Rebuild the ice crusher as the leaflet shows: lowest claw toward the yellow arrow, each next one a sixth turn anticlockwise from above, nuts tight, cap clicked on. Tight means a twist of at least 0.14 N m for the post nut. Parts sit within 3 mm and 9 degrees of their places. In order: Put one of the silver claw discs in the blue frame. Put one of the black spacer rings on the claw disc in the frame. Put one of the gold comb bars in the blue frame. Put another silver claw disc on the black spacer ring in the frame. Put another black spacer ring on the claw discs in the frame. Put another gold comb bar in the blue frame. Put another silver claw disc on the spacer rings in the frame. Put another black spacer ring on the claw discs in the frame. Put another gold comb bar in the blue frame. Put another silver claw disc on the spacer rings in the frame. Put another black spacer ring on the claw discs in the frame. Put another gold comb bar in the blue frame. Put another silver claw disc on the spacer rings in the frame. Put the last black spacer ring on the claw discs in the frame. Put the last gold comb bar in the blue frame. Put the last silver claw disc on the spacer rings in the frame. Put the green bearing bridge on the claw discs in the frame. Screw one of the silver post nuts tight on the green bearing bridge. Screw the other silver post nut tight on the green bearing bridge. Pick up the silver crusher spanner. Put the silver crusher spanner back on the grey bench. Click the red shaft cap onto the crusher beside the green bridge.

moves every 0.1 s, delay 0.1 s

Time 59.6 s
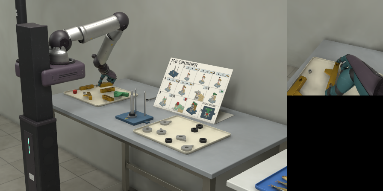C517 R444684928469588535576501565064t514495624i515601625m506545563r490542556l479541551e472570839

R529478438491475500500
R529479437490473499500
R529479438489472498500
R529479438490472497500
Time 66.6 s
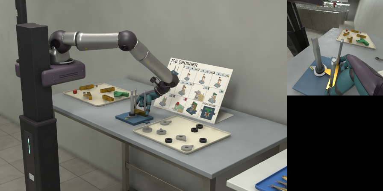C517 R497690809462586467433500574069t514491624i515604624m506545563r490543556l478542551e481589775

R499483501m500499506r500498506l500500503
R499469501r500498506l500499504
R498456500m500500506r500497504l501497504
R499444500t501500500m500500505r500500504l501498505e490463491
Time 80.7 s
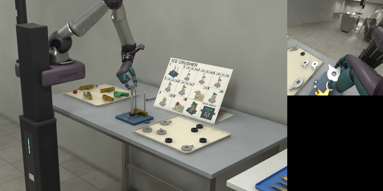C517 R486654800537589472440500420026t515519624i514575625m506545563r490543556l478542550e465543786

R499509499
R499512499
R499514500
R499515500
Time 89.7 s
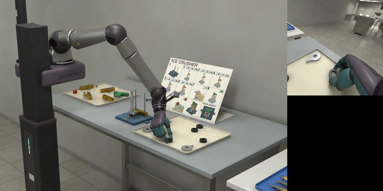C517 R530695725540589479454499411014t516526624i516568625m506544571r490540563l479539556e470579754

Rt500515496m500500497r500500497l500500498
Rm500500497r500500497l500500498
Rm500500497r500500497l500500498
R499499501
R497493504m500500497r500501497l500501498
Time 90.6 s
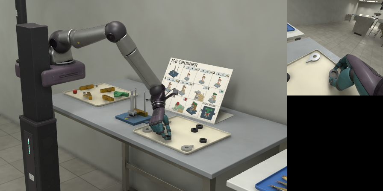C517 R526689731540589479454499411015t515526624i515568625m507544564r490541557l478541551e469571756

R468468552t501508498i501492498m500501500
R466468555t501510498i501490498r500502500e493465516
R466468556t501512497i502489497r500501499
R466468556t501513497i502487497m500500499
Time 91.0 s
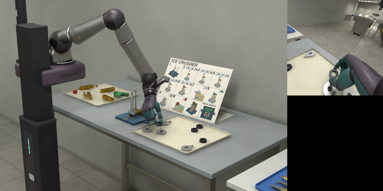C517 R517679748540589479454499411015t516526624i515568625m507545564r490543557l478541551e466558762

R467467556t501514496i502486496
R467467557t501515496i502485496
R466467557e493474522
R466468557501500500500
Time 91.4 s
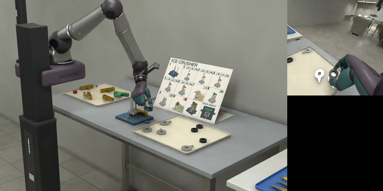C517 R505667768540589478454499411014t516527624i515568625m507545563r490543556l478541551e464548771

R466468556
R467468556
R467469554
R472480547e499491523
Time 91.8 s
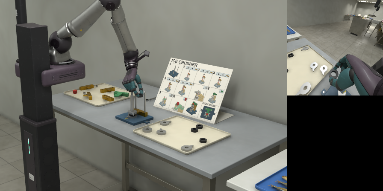C517 R493656788541589479454500411014t516527624i516568625m507545563r490543556l478541551e461539780

R478494536
R486503522
Rt502513497i502487497
Rt502508498i501492498
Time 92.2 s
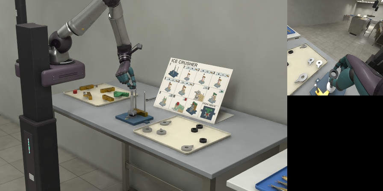C517 R486653800540589479454500411014t516527624i516568625m507545563r490543556l478541551e463540785

Rt501506499i500494499
Rm500500501
hold
R500502500r500500501
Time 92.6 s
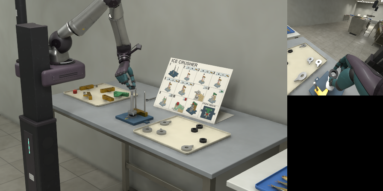C517 R486653800540589479454500411015t516526624i515568625m507545563r490543556l478541551e463540785

R500505500499500501500
R499508500
R499510500
R499514500
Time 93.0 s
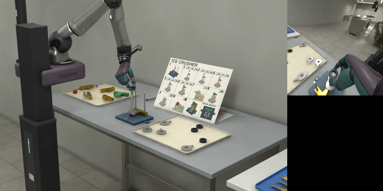C517 R486655800539589478454499411015t516526624i515568625m507545563r490543557l478541551e465542786

R499516500
R499518499
R499519499
R498524499
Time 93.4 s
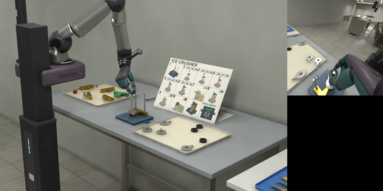C517 R486661800539589478454499411015t516526624i515568625m507545563r490543557l478541551e469547788

R499528500e516525503
R499532499
R499534500
R499534499
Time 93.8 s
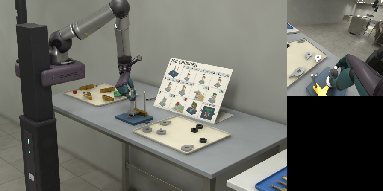C517 R486672800539589478454498411015t516526624i515568625m507545563r490543557l478541551e475556789

R499533500
R498527499
R499519500
R499510500
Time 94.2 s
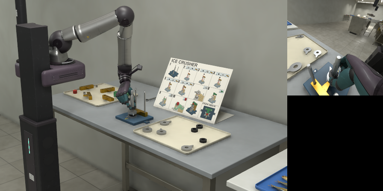C517 R486683800539589478454498411015t516526624i515568625m507545563r490543557l478541551e479565792

R499504500
Ri501492498m500500501l500500501
Rt500509498i502491498
Rt500511498i502490498m500500499r500500499l501500500
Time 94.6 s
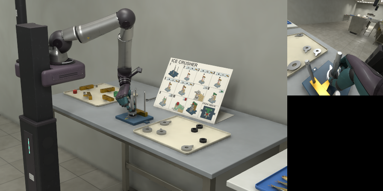C517 R486684800539589478454498411015t516526624i516568625m507545564r490543557l478541552e479566792

Rt500510498i501491498m500500499l500500499
R499500499t500504499i500496499
R499499499t500499500i499501500m500500501r500500501l500500501
Rt500497500i500503500r500500501l500500501
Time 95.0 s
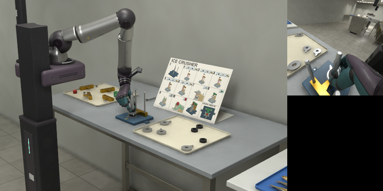C517 R486684800539589478454499411017t516525624i515569625m507545564r490543557l478541552e479566792

R499498499t500495500i500505500
R499491499t499492500i500508500m500499504r500499502l500500501
R499482499i500506500m500499507r500498504l501497503
R499465500t499496500i500503500m500499507r500500504l501498504e487472489
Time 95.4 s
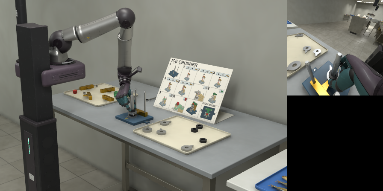C517 R486681800539589478454499411027t516517624i515576625m507544569r490541560l478540554e478563792

R499450500m500500506r500500504l501499502
R499438500501500500500r500501503l501500502
R499433499r500500502l500500502
R499439499r500500502
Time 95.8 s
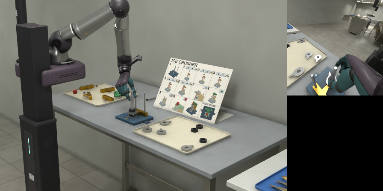C517 R486662800539590479454499411028t515517624i515576625m507544573r490542564l479539557e468547787

R499450499m500500501l500500502e468463490
R499469500500500499500r500499501
R500485500r500499501l501500502
hold
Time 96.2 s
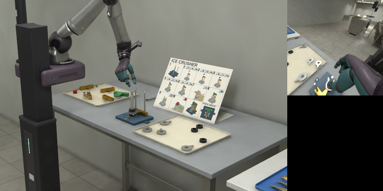C517 R486649800540589479454500411028t515517624i515576625m507544574r490541565l479539559e460537784

Rr500499501
hold
Rt500497500i500504500
R499501507500496500500t500485500i500516500
R500503517499491500500t500476500i500523500
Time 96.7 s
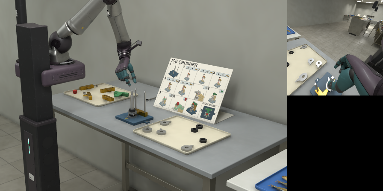C517 R486649801540589479454500411031t515515624i515579625m507544574r490540566l479539560e460537785

R500507531498483499500t500478499i500521499
R500510541496476497500t500484498i500514498
R499511548495470495500
R498511549494468494500
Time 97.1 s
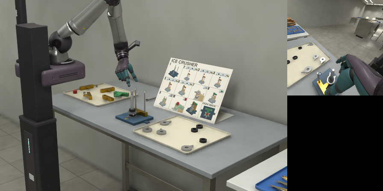C517 R487651812546588486475497403069t515490624i515604624m507544574r490540566l479539560e465540795

R496511546494468492500e514519545
R495511543494468491500e512520545
R494511540495468490500e510521544
R493511538496468489500e507520543
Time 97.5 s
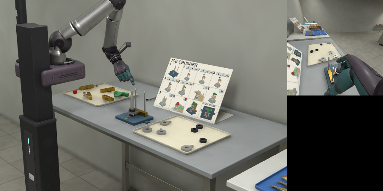C517 R487655829557582500514490401072t515488623i515605624m507544574r490540566l479539560e469547811

R492511536498468489500
R491511535500468490500
R489511534501468490500
R488511532502468491500
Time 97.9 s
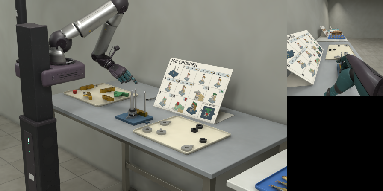C517 R484659843563575521549483415072t515488623i515605624m507544574r490540566l479539560e470554825

R488512531502467492500
R488511530503466494500e501518522
R486511530503464496500e500515517
R485511529503463497500e500511514
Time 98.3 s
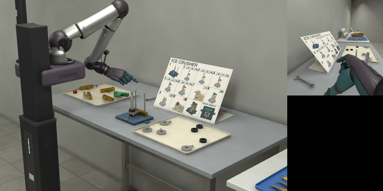C517 R480663856555569548578479440072t515488623i515605624m507544574r490540566l479539560e470560834

R484511528501463499500e497506511
R483511528500462500500
R482510527499461501500
R480510526498459502500
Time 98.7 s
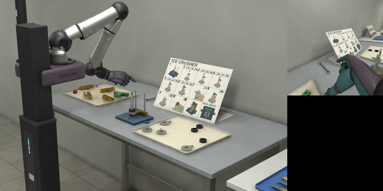C517 R474667867529567568596479481072t515488623i515605624m507544574r490540566l479539560e469562838

R479510525496459502500
R477510525495458502500
R476510525493458501500
R474509524492458501500
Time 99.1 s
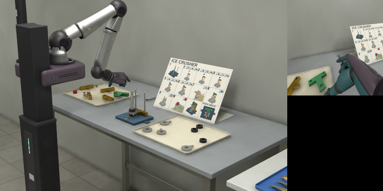C517 R464671877491571570593482531072t515488623i515605624m507544574r490540566l479539560e466558840

R472509523491458499500
R470509521490458498500e481487516
R467510521490458497500e479490521
R464510520490458496500e477492524
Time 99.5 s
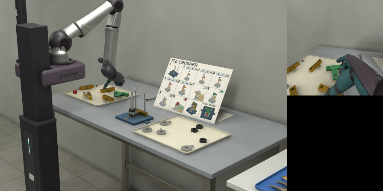C517 R453675884460578548565487575072t515488623i515605624m507544574r490540566l479539560e460553845

R460510519491458495500
R457510517491459495500
R452511516492459494500
R448511514494460494500
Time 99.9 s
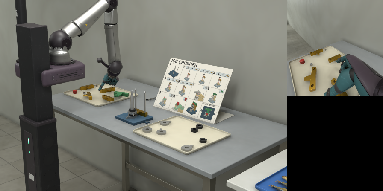C517 R436680891448585510513496599072t515488623i515605624m507544574r490540566l479539560e451552854

R450511511496465495500
R456509508498473497500
R471506504499483499500
R485502501
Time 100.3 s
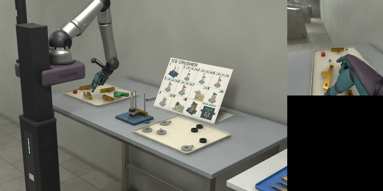C517 R421684894453587489477500597072t515488623i515605624m507544574r490540566l479539560e442554863

hold
hold
hold
hold
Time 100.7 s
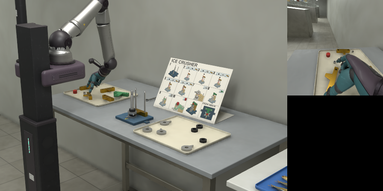C517 R420684894453587488475500597072t515488623i515605624m507544574r490540566l479539560e442554864

hold
R501499498
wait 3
R501509500
R501517501500501500500
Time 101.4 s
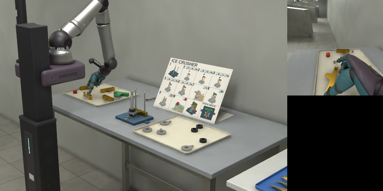C517 R420684894453587488475500597072t515488623i515605624m507544574r490540566l479539560e442555864

R501524500
R501522500
R500518499
R500512499
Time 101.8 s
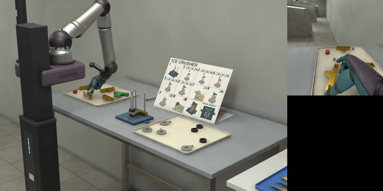C517 R420692894452587488476500597072t515488623i515605624m507544574r490540566l479539560e445562866

hold
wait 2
Rt500510502i500495502
Ri500489502
Rt500506501i500489501
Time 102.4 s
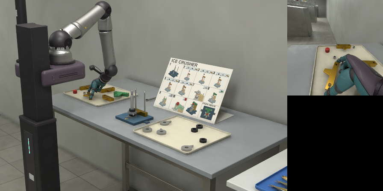C517 R420694894452587488476500597066t515492624i515603625m507544574r490540566l479539560e445564867

Rt500512502i500491502m500500499r500500499l500500499
Rt501525504i501483504m500500497r500500497l500500497
Rt501536503i501473504
Rt500533502i501470504m500500497r500500497l501500497
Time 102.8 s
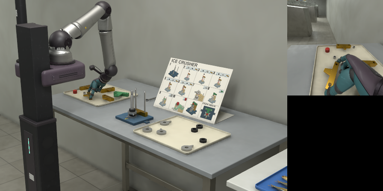C517 R420694894452587488476500597064t516495625i515603625m507544572r490540564l479539557e445564867

Rt500533500i501466504m500500497r500500497l501501497
Rm500500497r500500497
Rm500500497r500500497l500500498
Rt502534500m500500497r500500497l500500498
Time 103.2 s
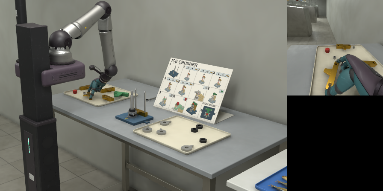C517 R420694894452587488476500597063t514494624i516602625m507544568r490540560l479540554e445564867

hold
R500499498m500500497r500501498l500501498
R503492494
R509484488
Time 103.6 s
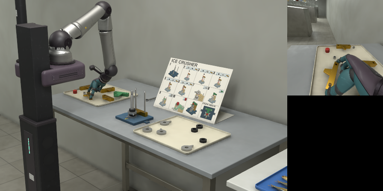C517 R421694894452587488476500597063t514495624i516602625m507544565r491541558l479541552e445563866

R520477477500498499500m500501498r499501499l500501499
R531473466500496500500
R541471456500494500500
R545471452500493500500t503533500r500501499
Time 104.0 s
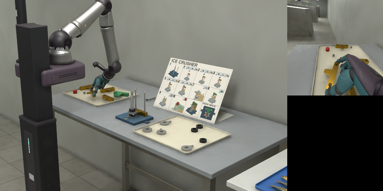C517 R430685884453588487472500596063t514495624i515602625m507545563r490541557l478542551e447556860

R546471449500492500500
R546472449499491500500
R546472449499491501500
R546472449499490501500
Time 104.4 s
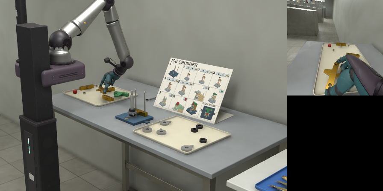C517 R449674864455588482462500592063t515495624i515601625m507545563r490542556l478542551e451550853

R546472449500490501500
R547472449500490500500
R546472449500490500500
R546472449499490500500
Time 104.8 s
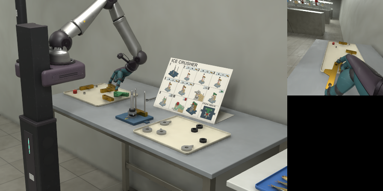C517 R465664845458588476451500587063t515495624i515601625m507545563r490542556l478542551e456548845

R545472449499490500500
R546472449500490500500
R545472449500491500500e518504476
R546472450500491500500e519506475
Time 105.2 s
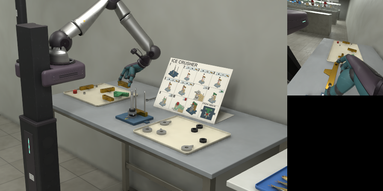C517 R480656830461588472442500581063t516495624i515601625m507545563r490542556l478542551e461549838

R545473450499492500500e519508475
R543477452499492500500
R532493463499494500500
R521508475500495500500
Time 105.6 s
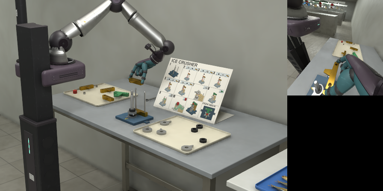C517 R496649812463587468434500575063t516495624i515601625m507545563r490542556l478542551e468552830

R509513488500497500500
hold
hold
hold
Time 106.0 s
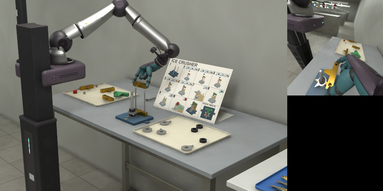C517 R498652809464587467432500574063t516495624i515602625m507545563r490542556l478542551e471556828

hold
Ri501468503r500501499
R499499501
hold
hold
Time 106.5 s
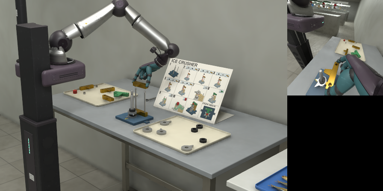C517 R498652810464587467432500574063t516495624i515602625m507545563r490543556l478542551e470556828

hold
R499502501498500503500
R499506501496501506500
R499508501
R499508500498501503500
